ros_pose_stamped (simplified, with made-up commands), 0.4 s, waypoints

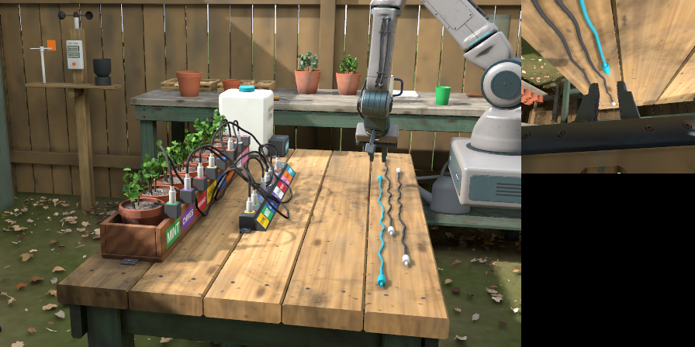R 358 -182 91, -4 -64 -77, 100 -6 0, 23. Base. Camera 325 1576 487, 20 -95 -25, -98 -21 1
pose: {position: {x: 0.3583, y: -0.1815, z: 0.0912}, orientation: {x: 0.686, y: 0.644, z: -0.247, w: 0.232}}
gripper: {position: 0.0233}
base: {forward: 0.0000, left: 0.0000, turn_left: 0.000}

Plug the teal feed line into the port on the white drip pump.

pose: {position: {x: 0.3472, y: -0.2069, z: 0.0417}, orientation: {x: 0.639, y: 0.665, z: -0.268, w: 0.277}}
base: {forward: 0.0001, left: 0.0000, turn_left: 0.000}
